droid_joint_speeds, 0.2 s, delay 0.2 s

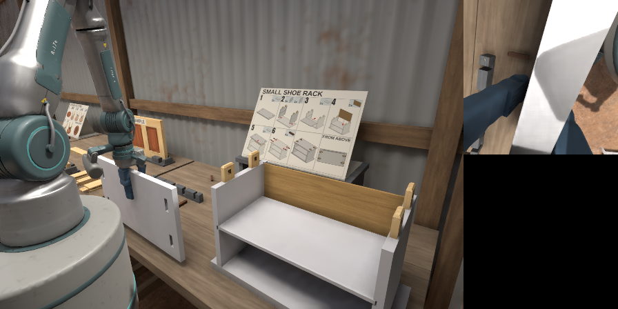R joints -9 26 144 0 10 -59, 345 52 956, -1 0 -100, -93 36 1, 18. Torso joints 296. Base. Camera -284 -555 1361, 88 34 -33, 34 -94 -5

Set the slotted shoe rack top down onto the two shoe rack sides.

[0.00, -0.08, 0.00, 0.01, 0.08, -0.01, 1.00, 0.000, 0.000, 0.000, 0.00]
